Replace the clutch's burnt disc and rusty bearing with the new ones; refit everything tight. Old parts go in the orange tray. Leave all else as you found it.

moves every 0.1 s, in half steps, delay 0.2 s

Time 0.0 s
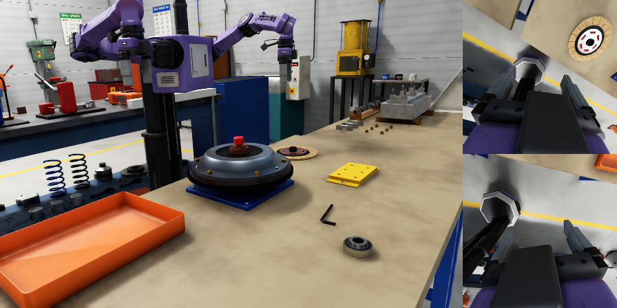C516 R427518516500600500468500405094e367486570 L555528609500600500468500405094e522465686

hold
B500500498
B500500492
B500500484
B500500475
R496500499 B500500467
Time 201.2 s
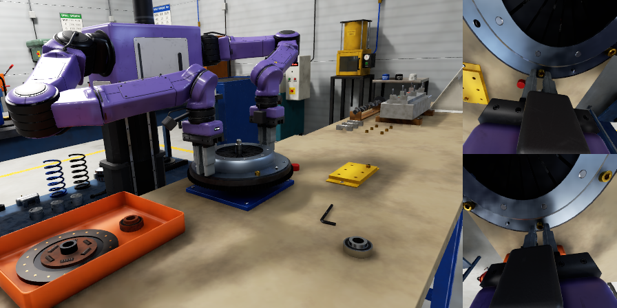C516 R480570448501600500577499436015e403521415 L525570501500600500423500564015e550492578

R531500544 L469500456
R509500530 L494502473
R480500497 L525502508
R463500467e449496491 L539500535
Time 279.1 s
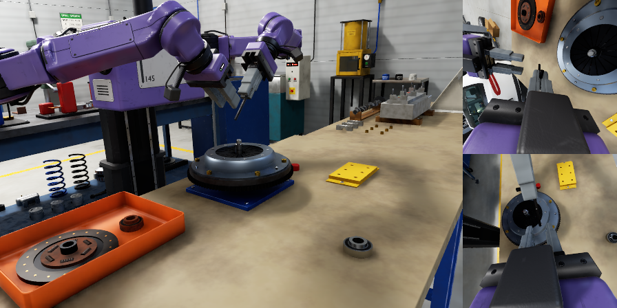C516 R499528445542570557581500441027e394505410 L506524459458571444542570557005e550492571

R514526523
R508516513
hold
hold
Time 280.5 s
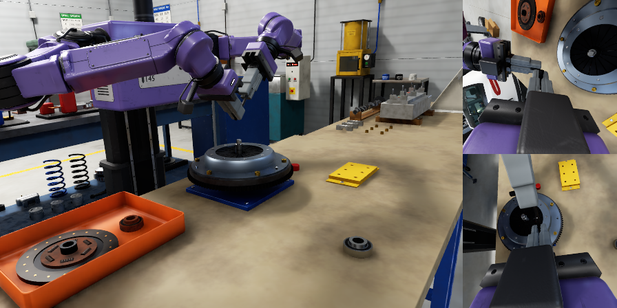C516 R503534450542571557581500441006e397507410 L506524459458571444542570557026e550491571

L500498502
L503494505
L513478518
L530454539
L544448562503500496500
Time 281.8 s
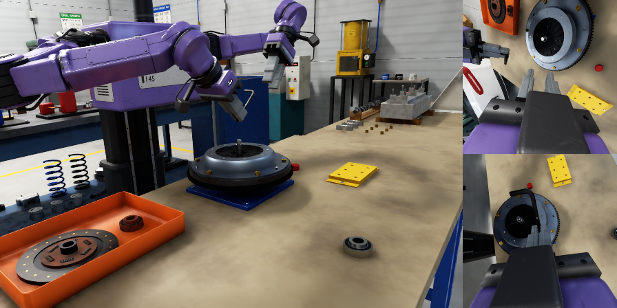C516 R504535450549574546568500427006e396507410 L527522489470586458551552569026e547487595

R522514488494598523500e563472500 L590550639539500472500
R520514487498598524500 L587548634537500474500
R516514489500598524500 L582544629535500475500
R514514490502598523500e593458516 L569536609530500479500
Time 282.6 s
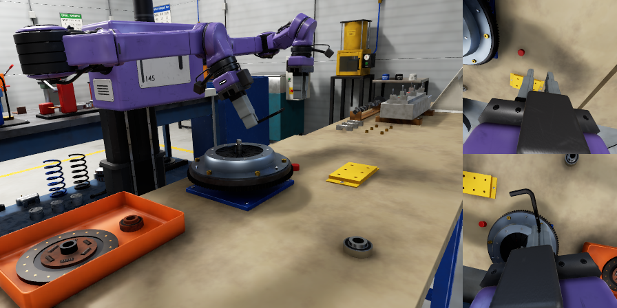C516 R511541446539590483460500409006e418494412 L556537534497600496559505581026e537490617

R512512502520598515500e567464538
R513512504522598512500e557472536
R513512506523598508500e542480529
R515512509524598502500e533488524
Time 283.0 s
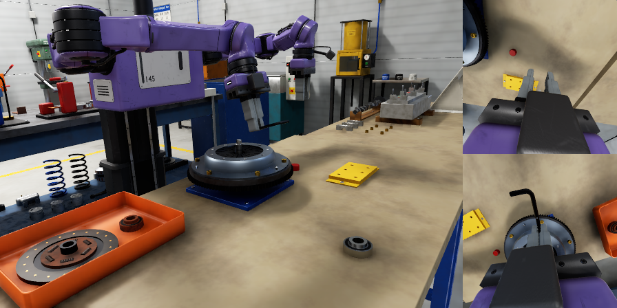C516 R514544446512596476411500455006e434485420 L557538537499600500559501581026e536491618

R517512509525596498500e525492518
R519512509523594496500e516484515
R519512509521588493500e510462516 L500500500
R517508507517574493500e506454515
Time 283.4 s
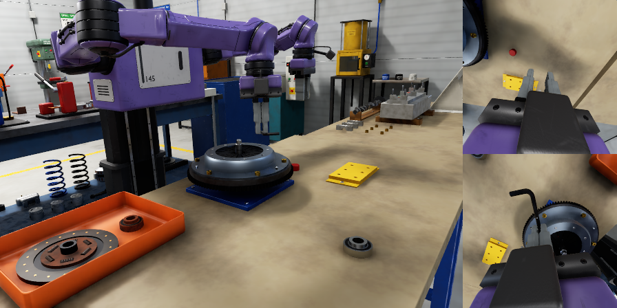C516 R516546447498599488401500515006e440483424 L557538537499600500559501581026e536491617

R512504504513554494500e502458512
R508502503507532495500e500468510
Re499480506
hold
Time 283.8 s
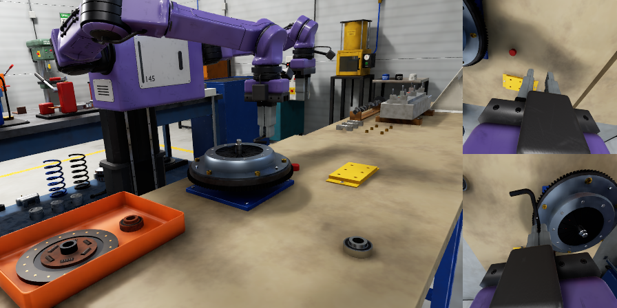C516 R519548449499600499417500555006e441475427 L558538537499600500559501581026e536491617

hold
R500500500500500500500
hold
B504500501
B515500505
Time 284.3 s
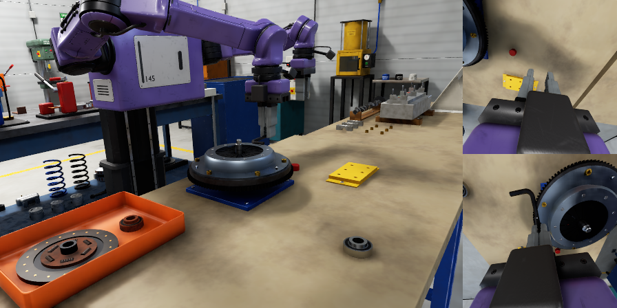C516 R520548449500600500419500558006e441474427 L558538537499600500559501581026e536491617

B531500511
B544501516
R510508491 B553501519
B555501519
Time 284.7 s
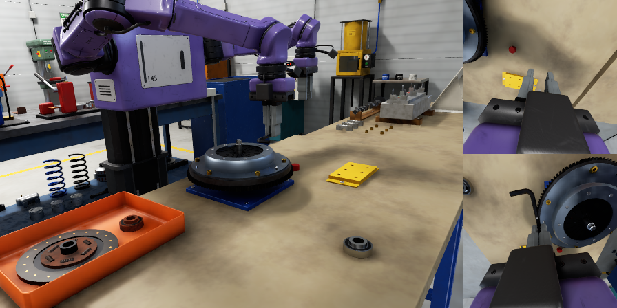C516 R524547447501600499418501557006e447474423 L561538535500600499558501582026e540491615

B550501517
B540501514
B526500509
hold
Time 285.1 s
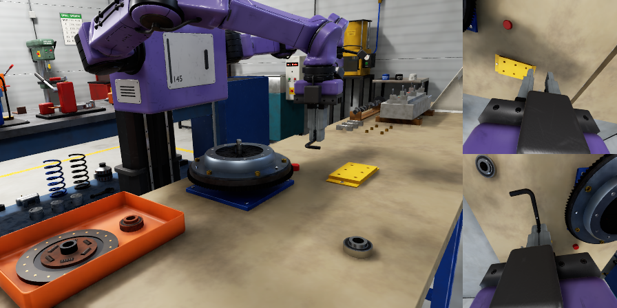C516 R551549436500600500415500552006e475474408 L582539527499600500553501585026e555491606

hold
hold
hold
hold
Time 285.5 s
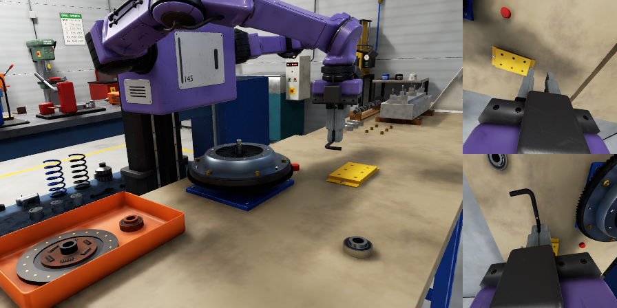C516 R555548435500600500414500551006e478474407 L585538526499600500552501586026e557491605

hold
hold
hold
R498500502
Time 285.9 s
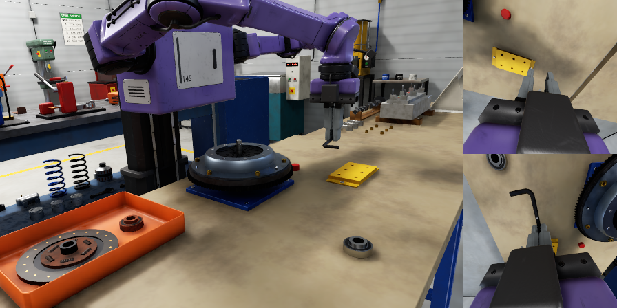C516 R555548435500600500414500551006e478474407 L585539526499600500552501586026e557491605

R498512500
R500528500e507502505
R500556500e511502510
R500582502e521504520
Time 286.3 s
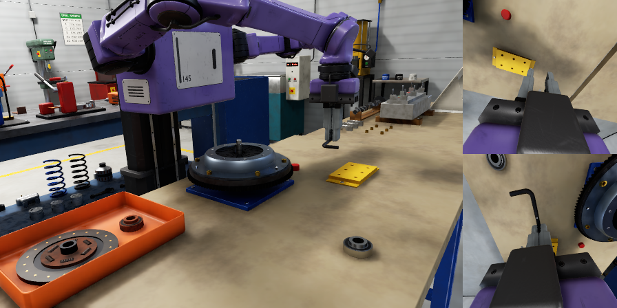C516 R554549435500600500414500551006e478475407 L585538526499600500552501586026e556491605

R500614502e531506532
R500634502e540514541
R500640500e542530541
R500632498e535552530
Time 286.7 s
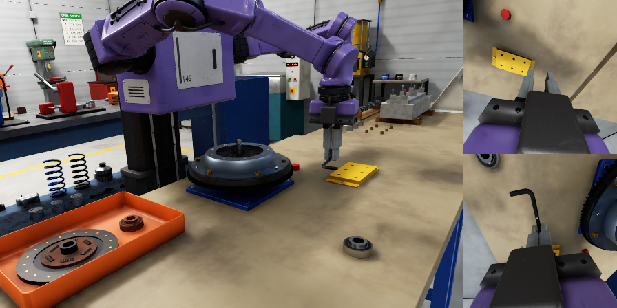C516 R554562435500600500414500551006e481476410 L585538526499600500552501586026e556491605

R498600500e522552516
R498564500
R498532500
R500518500
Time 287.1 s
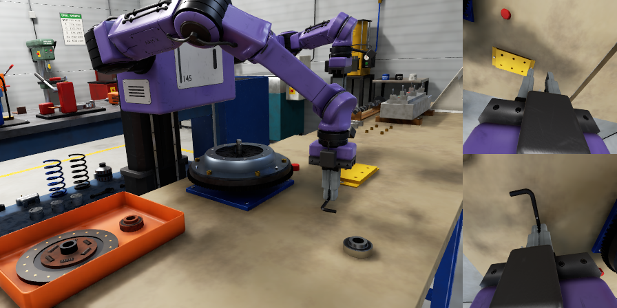C516 R554587435500600500414500551006e488485416 L585539526499600500552501586026e556491605

hold
hold
hold
R498500500500500500517
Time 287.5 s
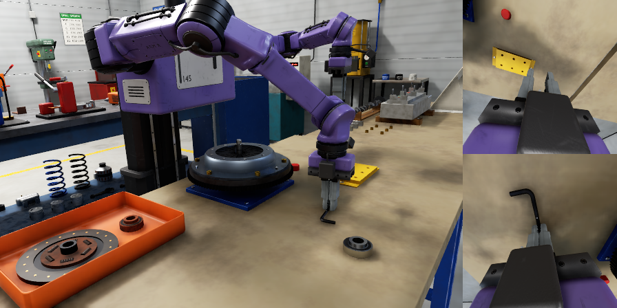C516 R554590435500600500414500551006e489486417 L585538526499600500552501586026e556491605

hold
hold
hold
R500498500
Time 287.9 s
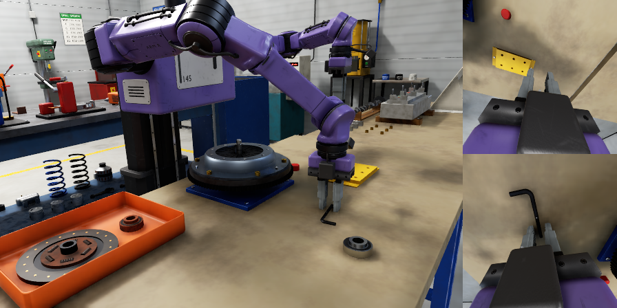C516 R554590435500600500414500551023e489486417 L585538526499600500552501586026e556491605

R500494500
R500482500500500500540
R500450498500500500540
R499422492500500500540e482452487
R500428474500500500519
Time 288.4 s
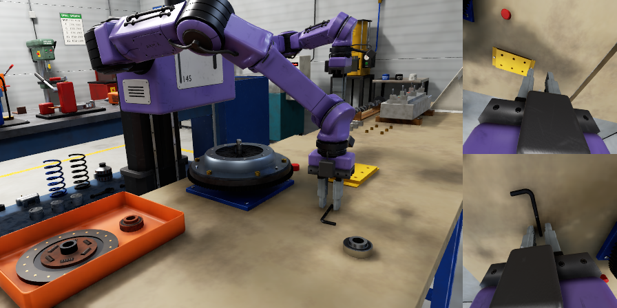C516 R554587435500600500414500551053e488484416 L585538526499600500552501586026e556491605

R500454451
R500474417
R502476389e472508463
R502474367e467516458
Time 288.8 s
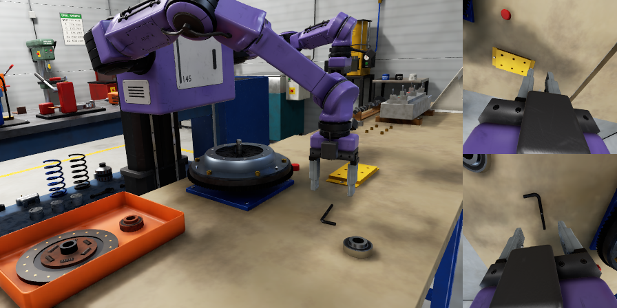C516 R554577428500600500414501551072e484479412 L585538526499600500552501586026e556491605

R501474360e472522463
R500476366e476522472
R500478378e485522481
R499482409
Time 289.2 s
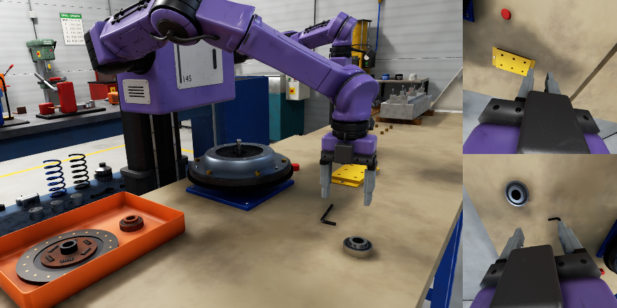C516 R555573406500600500414500551072e480481407 L585538526499600500552501586026e556491605

R500488439
R501494470
R500498488
hold
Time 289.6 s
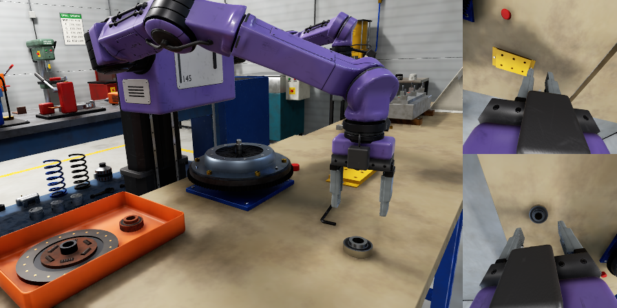C516 R555570390500600500414500551072e478484404 L585538526499600500552501586026e556491605

hold
R500524500
R502550502
R502576502
R502586502
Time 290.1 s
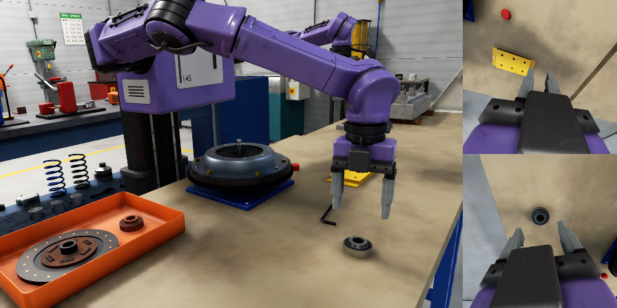C516 R555573390500600500414500551072e479487405 L585538526499600500552501586026e556491605

R500578500
R500562500e507546509
R500536500
R500518500
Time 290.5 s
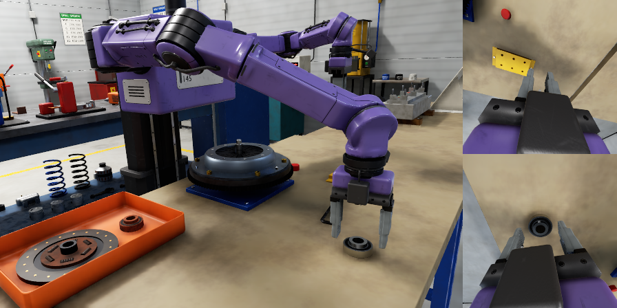C516 R555587390500600500414500551072e481496407 L585538526499600500552501586026e556491605

hold
R500502500500500500460
R500500500500500500460
R500500500500500500460
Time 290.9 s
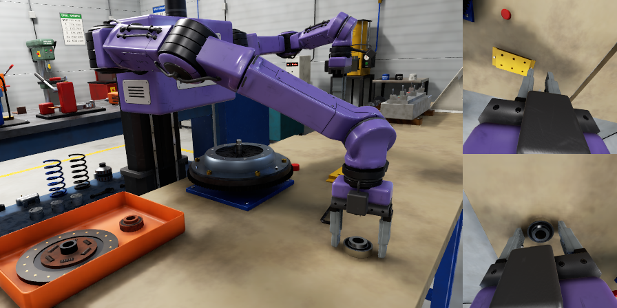C516 R555590390500600500414500551072e482498407 L585538526499600500552501586026e556491605

R500498500500500500490
R500498502500500500490
R500498502500500500490
hold
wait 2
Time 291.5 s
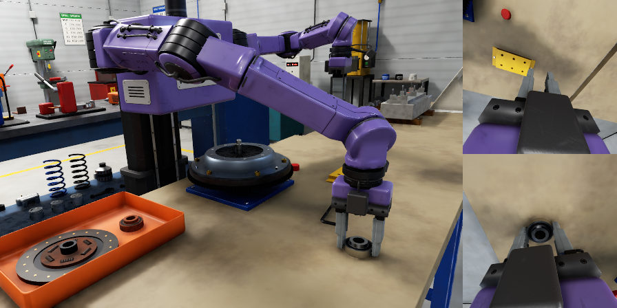C516 R555590390500600500414500551051e482498407 L585538526499600500552501586026e557491605

hold
hold
hold
R498498498
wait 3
R500482500
R500464502
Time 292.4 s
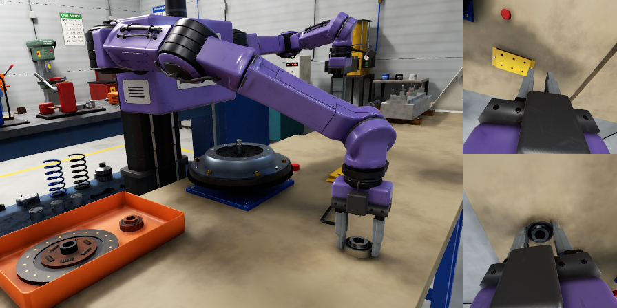C516 R555590390500600500414500551051e482498407 L585538526499600500552501586026e557491605

R497442506500496500500
R492428511500488500500
R487408518500478500500e467432476
R482392525500468500500e460428473
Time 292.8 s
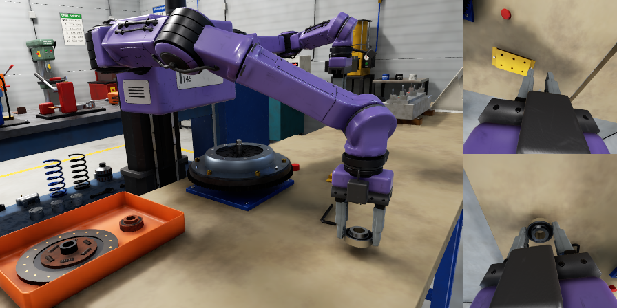C516 R555581391500600499413501549051e480491405 L585538526499600500552501586026e557491605

R478378535502460500500
R475372542502454502500
R466384555500448502500
R456406572500442502500e449438487
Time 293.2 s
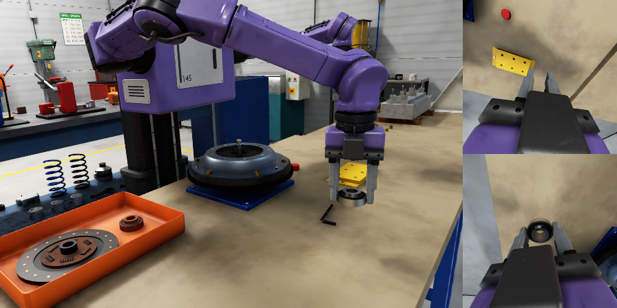C516 R551561396501600500404501528051e472477401 L585538526499600500552501586026e557491605

R442440592500434502500e448456483
R433466606502426502500e450474482
R426486617502420502500e458480485
R422496625502418502500e465486488
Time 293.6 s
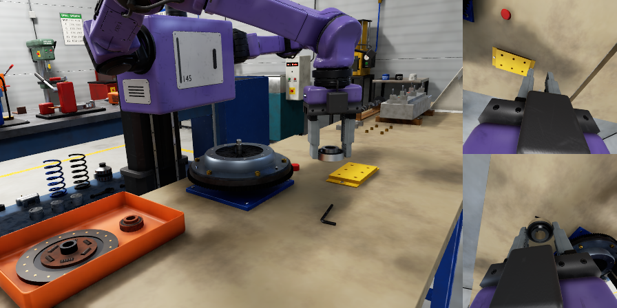C516 R542548411501600499401500489051e463467398 L585538526499600500552501586026e556491605

R420500628502418502500e477488494
R420500628500418502500e486492498
R420500628500418500500e496494501
R420500627502418500500e505496505
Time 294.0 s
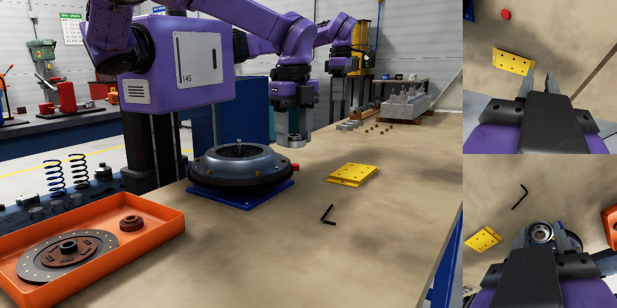C516 R528547434500600499419500442051e458465397 L585538526499600500552501586026e557491605

R420500627502418502500e517496509
R420502627502418502500e532498517
R422510627500418502500e547504524
R428518618502422502500e554510527
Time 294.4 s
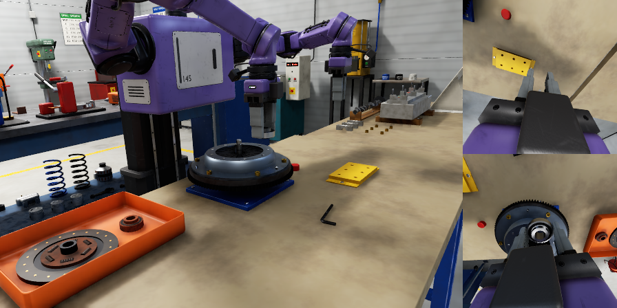C516 R514547456500600499457499410051e460464399 L585538526499600500552501586026e557491605

R442518592502440500500e548510526
R461510560502460500500e533506520
R479504531502480500500
R492500513
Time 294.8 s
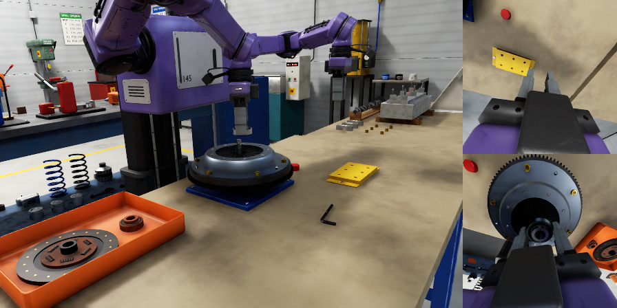C516 R503550473500600499495499400051e468465403 L585538526499600500552501586026e557491605

hold
hold
hold
hold
R498510500
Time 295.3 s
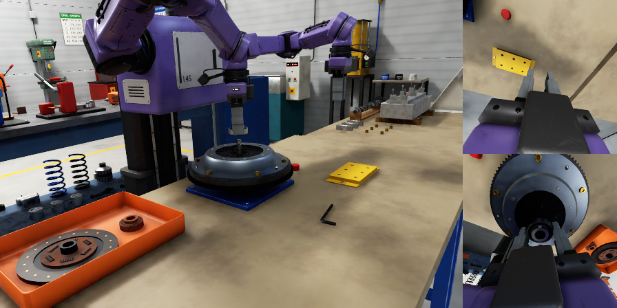C516 R502550475500600500498500400051e469465404 L585538526499600500552501586026e557491605

R498520498
R498524498
R500520500
R500522500
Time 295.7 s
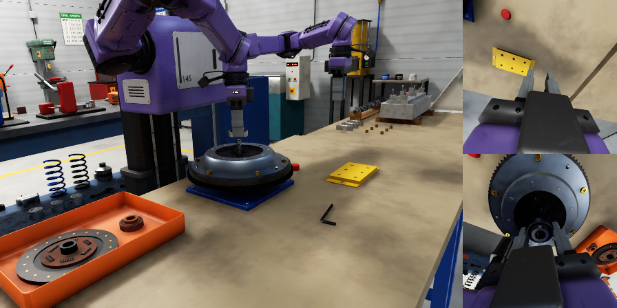C516 R502552475500600500498500400051e470466404 L585538526499600500552501586026e556491605

R500526500
R498528500e512522502
R498530500
R498530500
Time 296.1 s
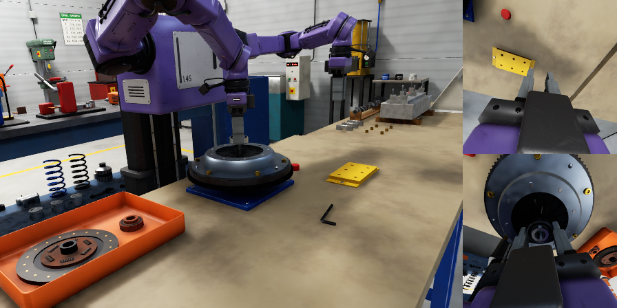C516 R502558475500600500498500400051e472468404 L585538526499600500552501586026e556491605

R498534500500498500500
R498536500
R498536500
R498530500
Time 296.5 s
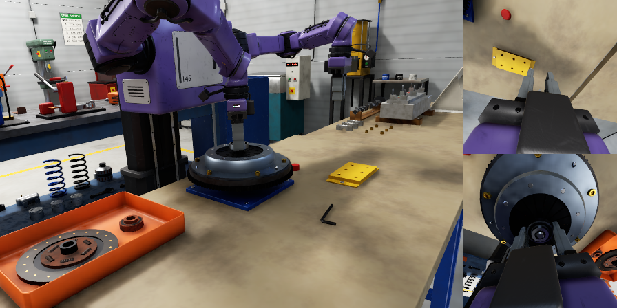C516 R502562475501600500499500400051e473471404 L585538526499600500552501586026e556491605

R498524500
hold
hold
hold
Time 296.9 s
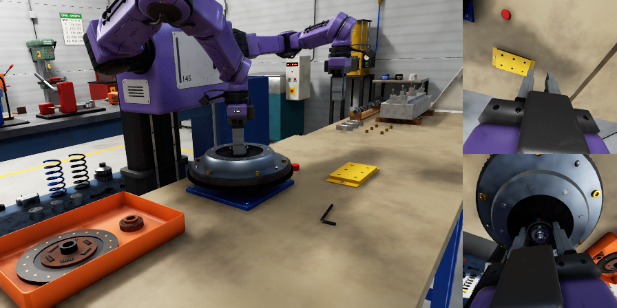C516 R502564475501600500499500400051e474472405 L585538526499600500552501586026e556491605

R498510500 L493508495500500500520
R498502500e500506498 L480518488
R498500500e500506498 L457538479
R500498500500500502515e500504498 L434554469
R500494500 L413570461
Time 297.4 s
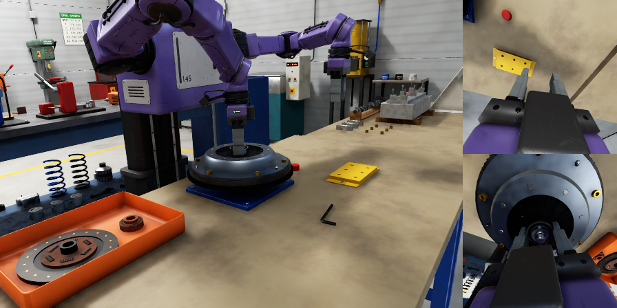C516 R502564475501600500499500400051e474472404 L582541525499600500552501586046e557492604

R500480500 L402578457
R501440496 L396584454
R506404491500500500506e459448491 L396584454
R514404478e452456484 L402578455
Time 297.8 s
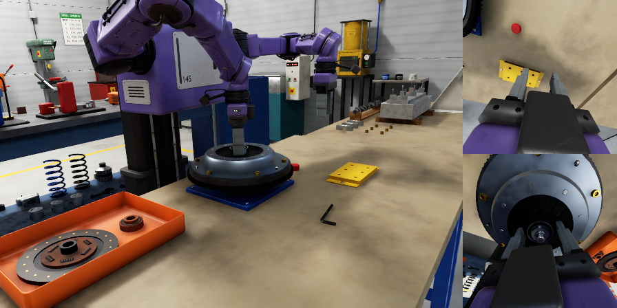C516 R502563475500600500498500400066e474472404 L570551519499600500552500586046e559493602

R522432463e455480478 L413568461
R539476436e462508471 L436552471
R555508412e464530463 L459536481
R569528392e468544462 L480518488
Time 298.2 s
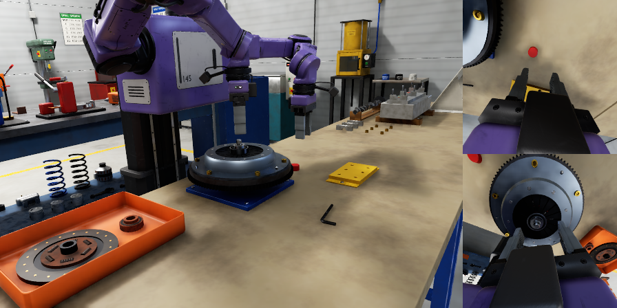C516 R505547470500600500498500400072e464465401 L550567510500600500552500586046e566497590

R575536381e473550467
R578538373e476546472 L498500500
R578538371e485546479
R580538372e492544485
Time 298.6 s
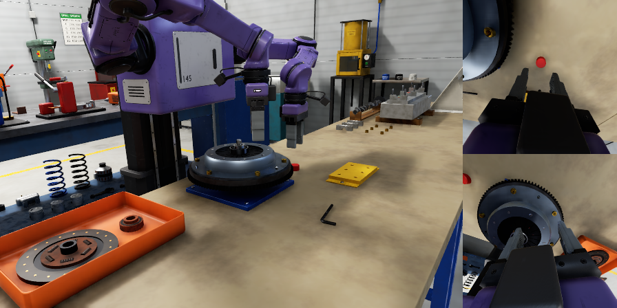C516 R515550454500600500498500400072e460471395 L546570508499600500552500586046e567498588

R580540372e507544493 L500500500
R580540372e514542498
R580538372e524544504
R580538372e531546509
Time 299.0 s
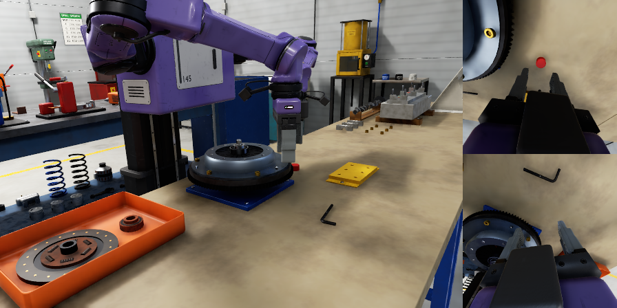C516 R531558428499600500498500400072e460481392 L546570509499600500552501586046e567498588

R580538373e542548517
R577536381 Le499504504
R568534394
R554524420
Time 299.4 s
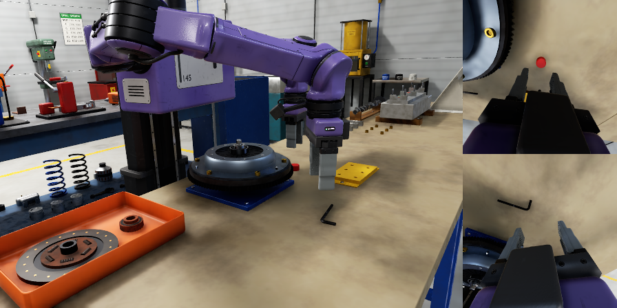C516 R544564407499600500498500400072e464488394 L546570508500600500552500586046e567497588

R538514445
R521508473
hold
hold
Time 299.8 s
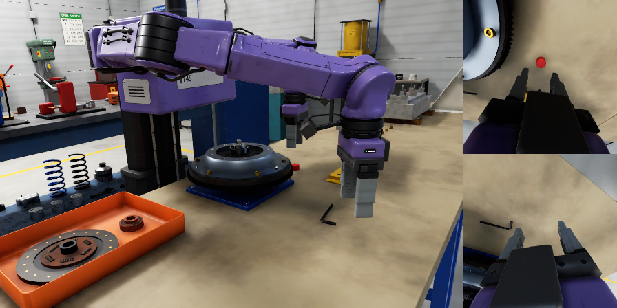C516 R554569391499600500498500400072e473495400 L546570508499600500552501586046e567498588

hold
hold
hold
hold
R502500500
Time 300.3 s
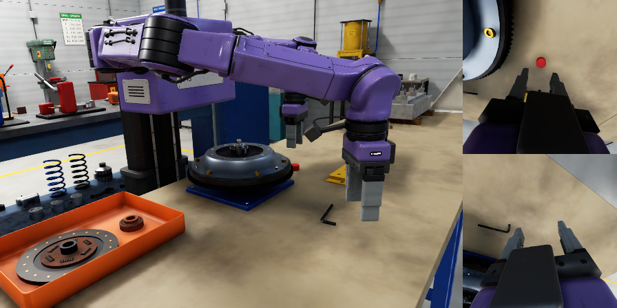C516 R555570390500600500498500400072e474495400 L546570508499600500552501586046e567498588

hold
hold
R500500500
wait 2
L502524502
L506550503
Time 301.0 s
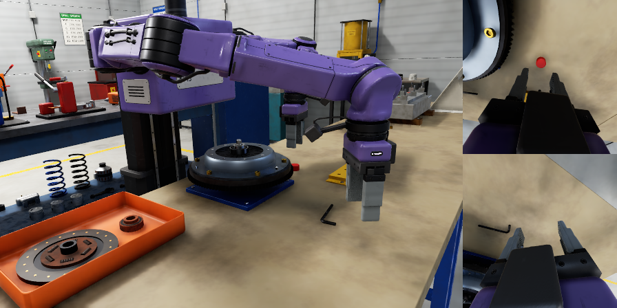C516 R555570390500600500498500400072e474495401 L546570508499600500552501586046e567498588

L504576503
L502586502
L500578502
L500560500
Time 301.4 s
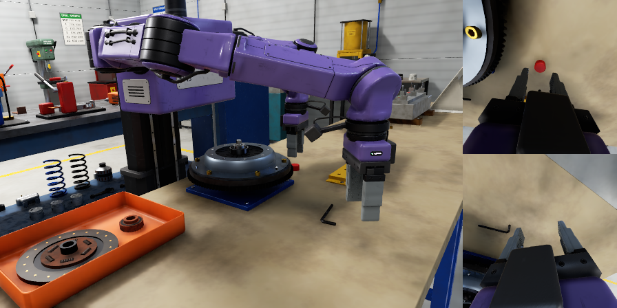C516 R555570390500600500498500400072e474495401 L547582509499600500552500586046e568502586

L500536500
L500518500e498514502
Le497508504
L500502500500500500460
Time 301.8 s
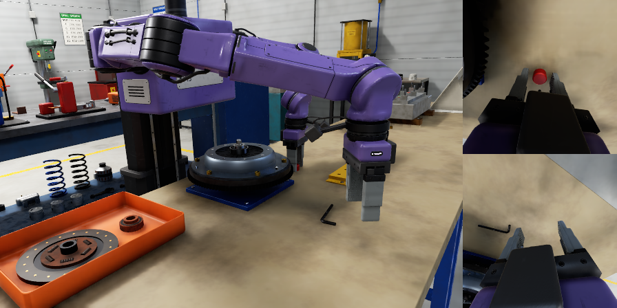C516 R555570390500600500498500400072e474495401 L547590509499600500552500586046e568504584

L500500500500500500460
L500500500500500500460
hold
hold
